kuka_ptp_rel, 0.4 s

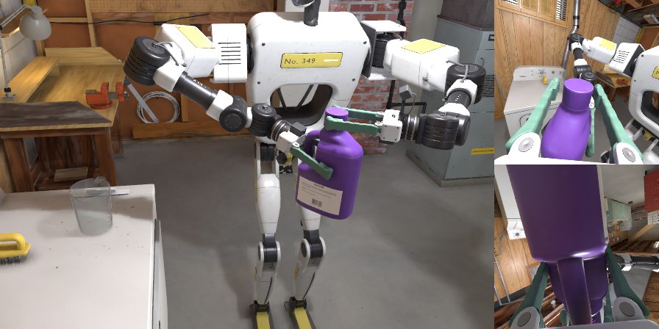R joints -55 137 50 128 17 -35 91, 587 -59 301, 68 68 -26, -71 71 1, 98. L joints 109 17 -100 63 21 72 -78, 577 -74 429, -48 -87 -1, -87 48 0, 72. Torso joints 528. Camera 1567 -474 837, -87 16 -46, 17 99 2

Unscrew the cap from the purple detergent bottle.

R: PTP_REL {A1 -0.05, A2 -0.07, A3 -0.04, A4 -0.15, A5 0.04, A6 0.20, A7 -0.01}
R: GRIP(88.2)
L: PTP_REL {A1 -0.96, A2 -1.25, A3 1.23, A4 -2.51, A5 -0.03, A6 2.82, A7 0.06}
L: GRIP(21.9)
